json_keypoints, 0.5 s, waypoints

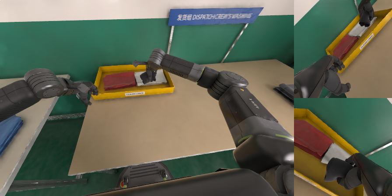R 620 -102 122, 0 -1 -100, 100 0 0, 18, tips 15 26 125, 21 59 126, 4 59 125, -13 53 122, -27 54 109. L 459 228 152, -1 0 -100, -97 25 1, 50, tips 15 -14 124, 21 -79 125, 4 -79 125, -13 -80 122, -27 -82 110. Base. Head -8 48. Camera 97 -9 559, 62 -9 -78, -14 -99 1
{"right": {"points": [620.1, -101.3, 242.4, 601.2, -102.1, 122.4, 639.5, -102.0, 122.5], "thumb": [14.5, 25.9, 124.9], "index": [21.1, 59.1, 125.9], "middle": [4.5, 59.4, 125.3], "ring": [-12.8, 53.2, 122.0], "little": [-27.2, 54.3, 109.0]}, "left": {"points": [459.9, 227.6, 272.4, 425.3, 236.6, 152.6, 493.2, 218.8, 152.3], "thumb": [15.2, -14.1, 124.3], "index": [20.9, -79.2, 125.0], "middle": [4.2, -79.5, 125.1], "ring": [-12.8, -79.9, 121.6], "little": [-27.4, -82.3, 109.5]}, "base": [0.0, 0.0, 0.000], "head": [-0.139, 0.837]}

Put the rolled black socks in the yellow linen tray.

{"right": {"points": [643.5, -109.9, 196.6, 622.1, -109.7, 78.0, 645.7, -109.6, 76.0], "thumb": [15.4, 29.8, 124.4], "index": [20.9, 56.9, 125.2], "middle": [4.6, 58.3, 124.2], "ring": [-12.6, 52.2, 121.6], "little": [-27.0, 54.3, 109.0]}, "left": {"points": [460.3, 227.1, 272.2, 425.8, 236.3, 152.4, 493.6, 218.4, 152.1], "thumb": [15.3, -13.5, 124.5], "ring": [-13.3, -80.6, 122.1], "little": [-27.3, -82.3, 109.5]}, "base": [-0.1, 0.1, 0.000]}
